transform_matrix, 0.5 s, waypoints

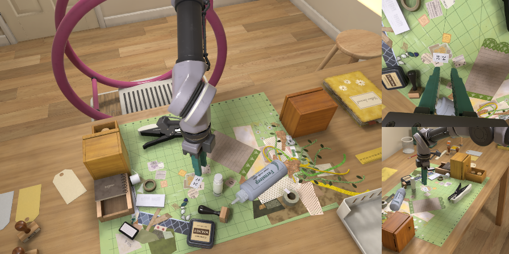R 49 -884 817, 5 -5 -100, 65 76 -1, 21. Camera -55 -1266 1453, 14 63 -76, 96 -27 -4
matrix: -0.756 0.653 0.045 0.049 0.651 0.758 -0.047 -0.884 -0.065 -0.007 -0.998 0.817; gripper: 0.021

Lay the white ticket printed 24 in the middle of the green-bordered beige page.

matrix: -0.752 0.657 0.046 0.047 0.655 0.754 -0.056 -0.889 -0.071 -0.012 -0.997 0.810
